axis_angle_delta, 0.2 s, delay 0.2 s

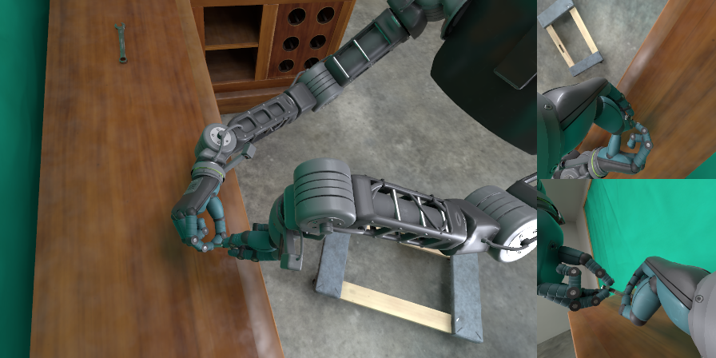R 735 -96 1056, 26 87 -42, 82 3 58, 0, tips 18 35 106, 20 50 107, 6 45 63, -10 43 56. L 703 -77 1086, 57 -59 -57, 41 -39 82, 5, tips 15 -36 124, 24 -56 126, 6 -55 125, -10 -43 56. Base. Camera 827 66 1629, -40 -33 -85, -78 62 13

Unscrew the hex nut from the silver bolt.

right position: 0.1 0.0 0.0; thumb: 0.3 1.9 -1.0; index: 0.5 -2.0 -2.0; middle: 0.0 0.0 0.0; ring: 0.0 0.0 0.0
left position: 0.1 0.2 -0.2; rotation: -0.53 0.56 0.64 5.3; gripper: 0.0; thumb: 0.0 -0.2 -0.1; index: 0.0 0.3 -0.1; middle: 0.0 0.2 -0.1; ring: 0.0 0.1 0.4
base: 0.0 0.0 0.0
